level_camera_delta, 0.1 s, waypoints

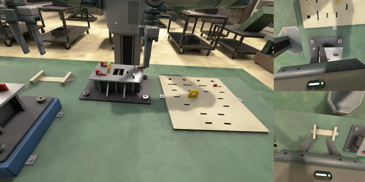R -433 225 561, 0 100 0, 100 0 -4, 60. L 57 256 556, 0 100 0, 8 0 -100, 5. Camera 358, 4 60 80, 100 -6 0

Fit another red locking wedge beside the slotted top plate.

R500500500500500499500 L493503501500499500495
